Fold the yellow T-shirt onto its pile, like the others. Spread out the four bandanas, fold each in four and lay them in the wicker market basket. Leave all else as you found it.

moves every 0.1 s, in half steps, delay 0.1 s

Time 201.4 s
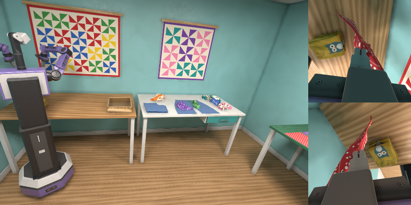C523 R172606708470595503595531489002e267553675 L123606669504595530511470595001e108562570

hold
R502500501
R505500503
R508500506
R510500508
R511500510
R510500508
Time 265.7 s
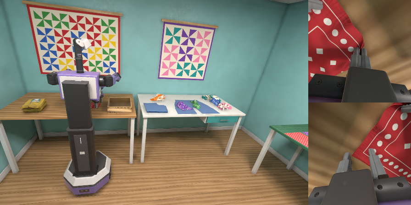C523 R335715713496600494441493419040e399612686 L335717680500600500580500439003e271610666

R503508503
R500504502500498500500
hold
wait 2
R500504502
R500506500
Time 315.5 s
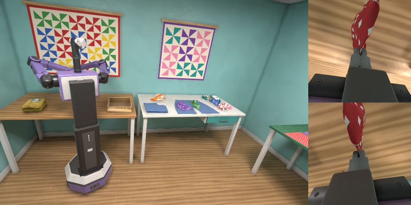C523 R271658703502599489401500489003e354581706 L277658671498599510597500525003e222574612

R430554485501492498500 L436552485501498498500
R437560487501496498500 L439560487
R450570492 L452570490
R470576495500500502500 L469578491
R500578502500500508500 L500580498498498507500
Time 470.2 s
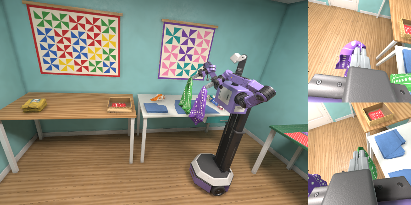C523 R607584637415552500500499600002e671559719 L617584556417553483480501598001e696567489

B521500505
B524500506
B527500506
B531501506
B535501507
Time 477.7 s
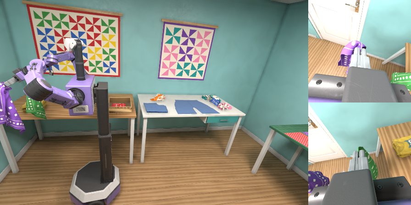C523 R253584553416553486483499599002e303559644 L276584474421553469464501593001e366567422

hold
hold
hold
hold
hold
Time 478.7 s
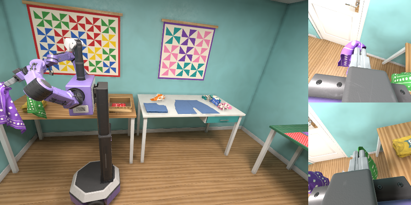C523 R253584553416553486483499599002e303559644 L276584474421553469464501593001e366567422

hold
hold
hold
hold
hold
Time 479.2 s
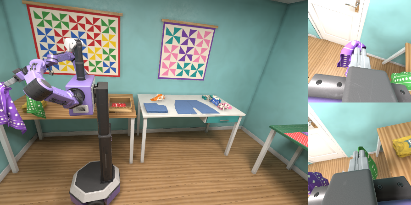C523 R253584553416553486483499599002e303559644 L276584474421553469464501593001e366567422

hold
hold
hold
hold
hold
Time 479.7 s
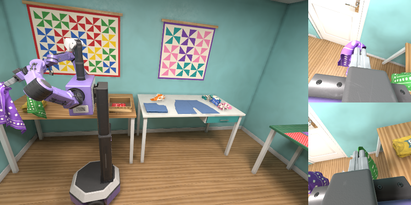C523 R253584553416553486483499599002e303559644 L276584474421553469464501593001e366567422

hold
hold
B506500500
B520500500
B533500500
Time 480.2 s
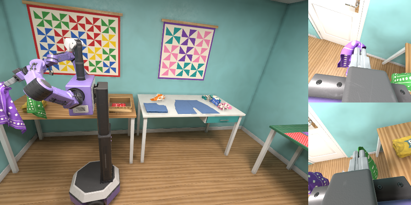C523 R253584553416552486483499599002e302559644 L276584474421553469464501593001e365567422

B538500500
B531500499
B517500499
B504500496
B499500491
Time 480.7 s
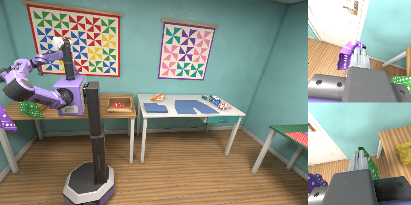C523 R235585548417554486483499599002e288559640 L258586469422554469464501593001e351567418

B500500483
B502500476
B503500469
R481508499 L481506499 B504500463
B505500456
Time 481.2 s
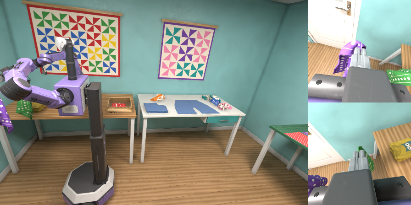C523 R238584558415553493491499600002e294559644 L255585477419553475471501596001e342567419

B505500450
L509496504 B505500444
R503498503 B505500439
B506500434
B507499430
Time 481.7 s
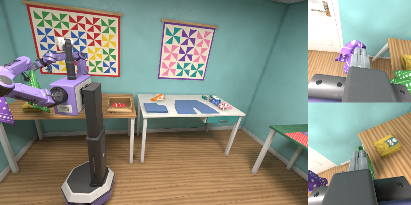C523 R242584581415552509510499599002e311559654 L242584499416553491490501599001e317567423

R500500500500502500500 L499500502500502500500 B507499426
B507499422
L505498503 B508499418
B508499416
R500500502 B508499414
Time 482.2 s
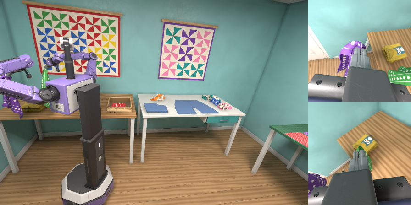C523 R254584614422552535540499591002e346559663 L230584536417553518521501598001e275567443

B508499412
B509499411
R502500501 L502498501 B509499411
B508499411
B508499411
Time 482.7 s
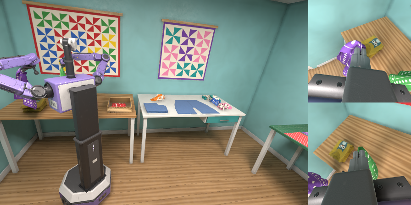C523 R274584640435553555565499576002e373559662 L229584572426553541548501588001e249567467

B508499413
B508499415
B508499418
B508499420
B507499424
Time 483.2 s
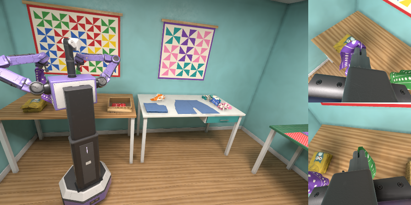C523 R304584661455553572585499553002e404559651 L240584610441553561573501569001e227567503

B506499427
B506499432
R500498498 B506499436
L500500498 B506499442
B505499448
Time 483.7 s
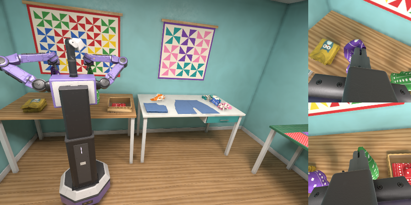C523 R331584670475553581595499530002e427559635 L257584636459553574587501549001e217567538

B504499454
B503499460
R499498496 B503499466
L499498496 B503499473
B502500479
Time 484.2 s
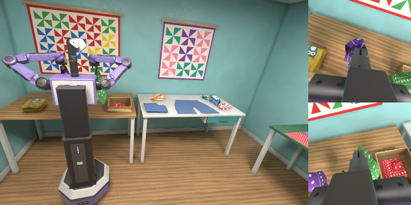C523 R348584672487553584599499516002e438559622 L269584650470553579594501535001e216567560

B501500486
R498500499 L498500499
R498500499
hold
hold
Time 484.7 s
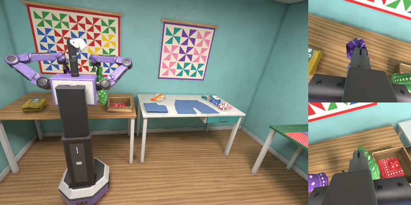C523 R352584672490553584599499512002e441559619 L272584653473553580595501532001e216567566

hold
hold
hold
hold
hold
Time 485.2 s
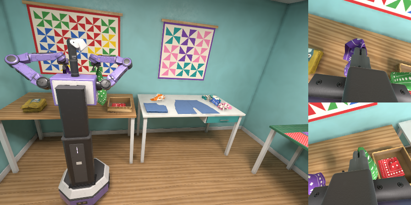C523 R352584673490553584599499512002e441559619 L272584653473553580595501532001e216567565

hold
hold
hold
hold
hold
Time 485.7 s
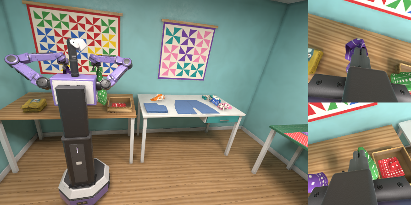C523 R352584672490553584599499512002e441559619 L272584653473553580595501532001e216567565

hold
hold
hold
hold
hold
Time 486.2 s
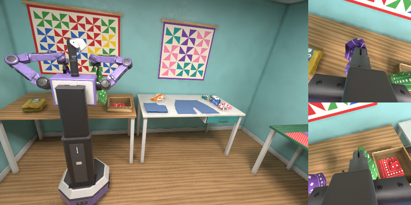C523 R352584672490553584599499512002e441559619 L272584653473553580595501532001e216567565

hold
hold
hold
hold
hold
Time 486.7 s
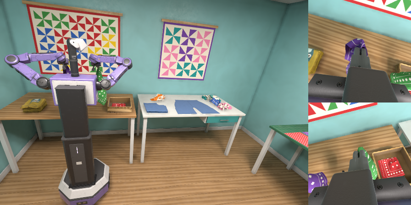C523 R352584672490553584599499512002e441559619 L272584653473553580595501532001e216567566

hold
hold
hold
hold
hold
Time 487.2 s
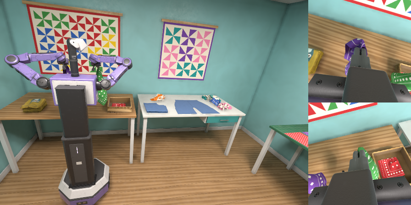C523 R352584672490553584599499512002e441559619 L272584653473553580595501532001e216567565

hold
hold
hold
hold
hold
hold
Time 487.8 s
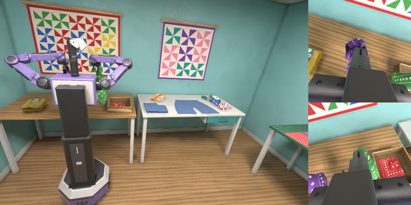C523 R352584672490553584599499512002e441559619 L272584653473553580595501532001e216567565

hold
hold
hold
hold
hold
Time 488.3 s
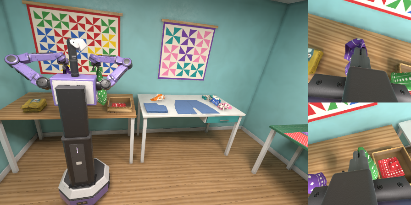C523 R352584672490553584599499512002e441559619 L272584653473553580595501532001e216567565

hold
hold
hold
hold
hold
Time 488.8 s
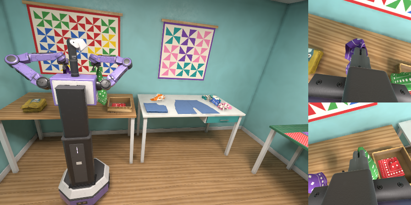C523 R352584672490553584599499512002e441559619 L272584653473553580595501532001e216567565

hold
hold
hold
hold
hold
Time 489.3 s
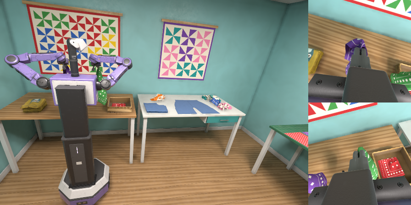C523 R352584672490553584599499512002e441559619 L272584653473553580595501532001e216567565

hold
hold
hold
hold
hold
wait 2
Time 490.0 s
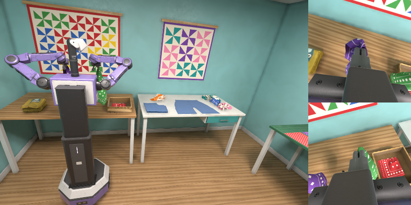C523 R352584672490553584599499512002e441559619 L272584653473553580595501532001e216567565

hold
hold
hold
hold
hold
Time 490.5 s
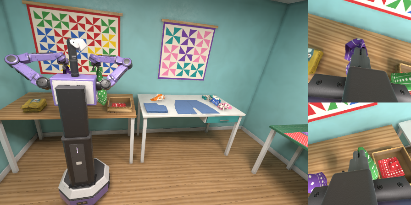C523 R352584672490553584599499512002e441559619 L272584653473553580595501532001e216567565

hold
hold
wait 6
R491502504499500502500 L495502495500498498500
R482504509495500505500 L488504493497496497500
R467506515490502509500 L476508487496492493500
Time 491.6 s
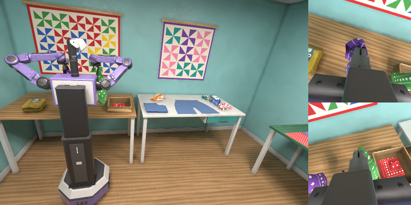C523 R351584673489553584599500512002e440559620 L272584652472554580594500533001e216568565

R454506520486502512500 L467510484494490491500e485524489
R439508528484502517500 L459514477493486487500e479534489
R428510533482502519500 L452518473492484485500e479538483
R422512534479502522500 L449520472492482484500e480538476
R420512535479502522500 L449520470490480484500e483534473
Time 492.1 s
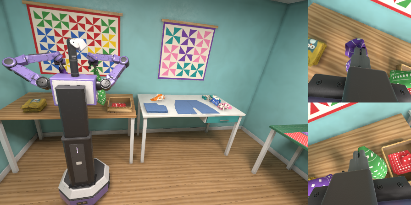C523 R339586678485561578599512510002e432557626 L264587648470560574591494541001e213573563

R422510534479502522500 L449518470490480484500
R423512536479502522500 L449518470490480484500
R423510536479502524500 L449518470490482484500
R420512535479502524500 L449518470490482484500e485546483
R420510535479502522500 L449518470490480484500
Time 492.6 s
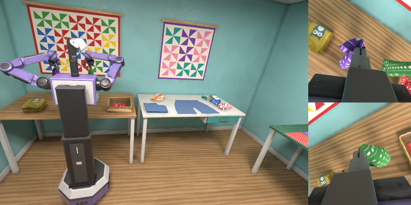C523 R322589686476570567596529504002e419559635 L252591641468569565583487554001e209581556

R420510535479502522500 L449518470490480484500
R420508535479502522500 L449518470492480484500
R422510534479502524500 L451518469492480484500
R422508534479502524500 L451518469490480484500
R422508534479502524500 L451518469490482484500
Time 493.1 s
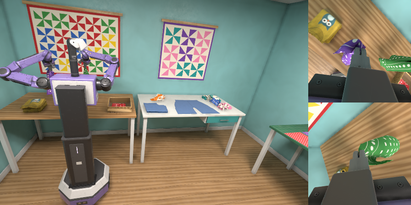C523 R304591694465576555590544496002e405564643 L241596635469577555572481567001e206591551

R430506532481502521500 L456516474490484486500
R439506528484502517500 L463514476493486487500
R454504522489500513500 L471510483494488491500
R469502514492500510500 L480506486496490493500
R484500508 L490502492
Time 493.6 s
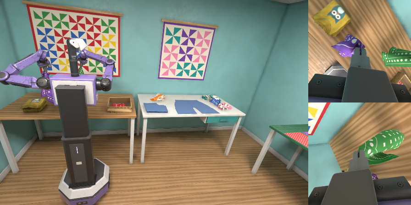C523 R289593700455577545583555488002e391570647 L232599629471584547562479576001e205599547

hold
hold
hold
hold
hold
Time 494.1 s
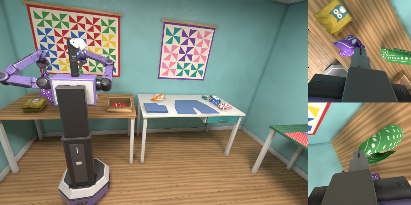C523 R289593701454577545582556488002e390571647 L231599629471584546561479577001e205599547

hold
hold
hold
hold
R500500500
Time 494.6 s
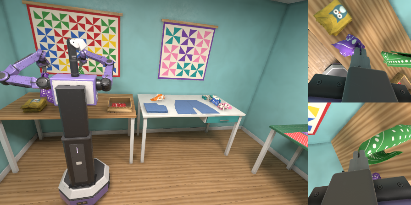C523 R289593701454577545582556488002e390571647 L231599629471584546561479577001e205599547

R500502500 L500502500
R503510497498502500500 L499510502500498498500
R507520494498504500500 L498518507
R511534493496506501500 L497530513500496494500
R514546490496508501500 L497542519500496494500
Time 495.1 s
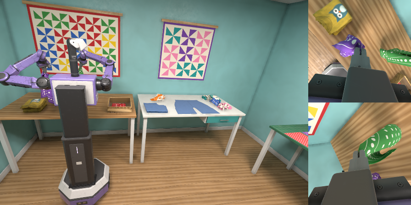C523 R289595700455577545582556487002e391571648 L231601630472584546560478577001e205600547

R519560487494508501500 L496556526499494490500
R524568481492510502500 L495564530501492489500
R528572480492512502500 L494570534501492487500
R531574476492512502500 L495572536501492487500
R533572475492510502500 L493570539501494489500
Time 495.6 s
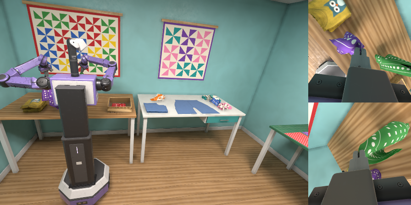C523 R295611697457579544580556477002e399576650 L230616637477587544553473580001e205604546

R534572471492508500500 L492570541504496493500
R536570470492506500500 L493568545505496495500
R538568470492506500500e539528507 L493566547505498495500
R539564467492506500500e541530506 L493564547505498495500
R541564467492506500500 L494564549505498495500
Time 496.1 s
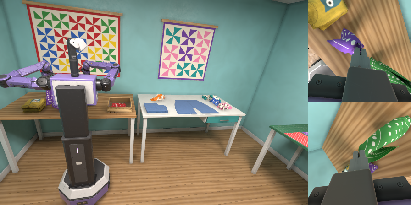C523 R302625691459581542578555470002e406580651 L228630646480587545550469581001e205604547

R543562464492506500500 L492564550505498497500
R544562462492506500500 L492564550505498497500
R544560462491506498500 L492562550505498495500
R546560462493506498500 L492562551507498494500
R544558464493506498500 L491562554507498494500e499488537
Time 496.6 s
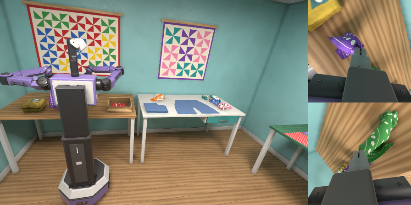C523 R312640682461583539577553463002e416586651 L226645658482586548547465581001e205600553

R544558464492506500500 L491562554505498497500e501488543
R544558462492506500500 L492562551505498497500e501490545
R544558462492506500500 L492562551505498497500e504488548
R543556464494506500500 L492562551505498495500e505492550
R543556464492506500500 L492562551505500497500
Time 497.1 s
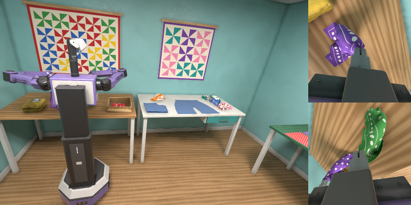C523 R322652674463585536575551457002e425591650 L225660669484585550544460581001e205598564

R541556465494504500500 L492562551505500497500
R541558465494502500500 L492564550506502499500
R542558462494500500500 L492564550506502499500
R542558462492500500500 L492564551506502499500
R542558462492500500500 L492562551506502499500
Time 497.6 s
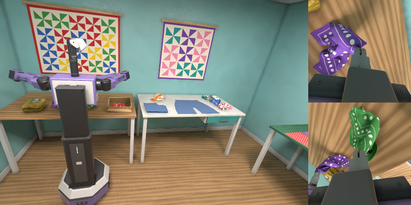C523 R331665666463587533574549454002e432597647 L223674680487584553544457579001e207598576

R540558463494500500500 L492562551506502499500
R541556465494500500500 L492562551506502499500
R541554465494500500500 L492564551506502499500
R539552465494500500500 L494564551506502499500
R537550466494500500500e528530480 L494564549506502499500
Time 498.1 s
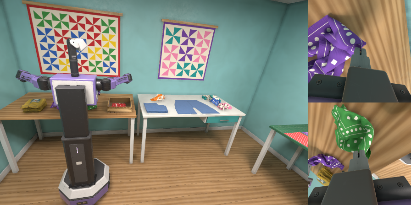C523 R339676659463588529574546452002e438601644 L221687690488582556544454577001e211602586

R535546468494500500500 L494564549506502499500
R533546469494502500500 L492564550506502500500
R530542472494502500500 L492564550506502500500
R527540475495502497500 L493564547
R521532478 L494558541504502499500
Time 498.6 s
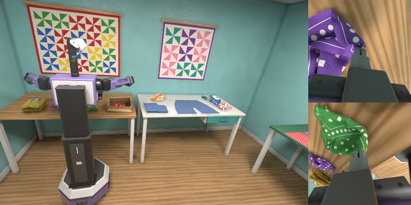C523 R347687652464590525574544449002e445607639 L220704701490580559545451575001e219612600

R518526483 L496550534504500499500
R514518488498500499500 L496536526504500499500
R510512491 L497526519
R505506495
L500506506
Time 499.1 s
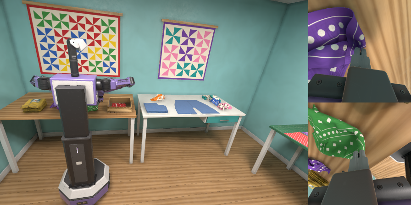C523 R350692649465591524575542449002e446609638 L219712707490579561545449574001e225619606

hold
hold
hold
L500496500500500500532
L500492500
hold
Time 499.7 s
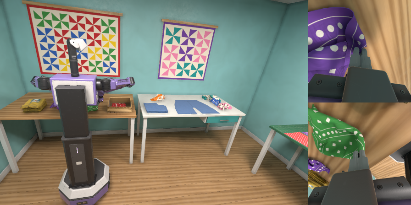C523 R350692649465591523575542449002e446609638 L219712707490579561545449574019e225619606

L500492498
hold
hold
hold
hold
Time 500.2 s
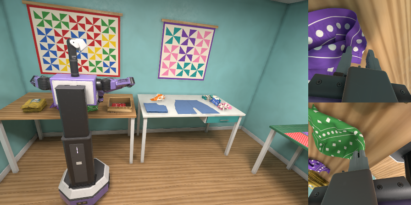C523 R350692649465591523575542449002e446609638 L219711707490579561545449574033e224618605

hold
L502488500498502499500e495498495
L501472498493504498500
L505452495487508497500
L511438493483512496500
L517430487474516496500
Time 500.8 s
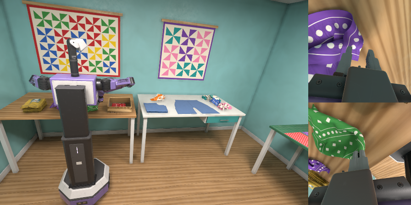C523 R350692649465591523575542449002e446609638 L219705707493582557546452575033e223616604

L529428482470520497500
L546436478469526500500
L565448473471532501497
L585460470474534503500
L599468469474534503500
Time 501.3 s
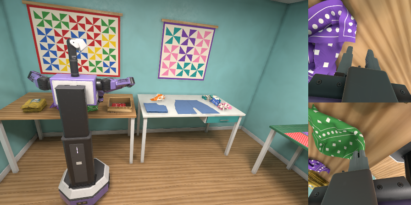C523 R350692649465591523575542449002e446609638 L228691702502592539559467573030e222607604

L609474466474532504500
L612482463476532504500
L610490464479532505500
L610498462479532505497
L608504462481534507500
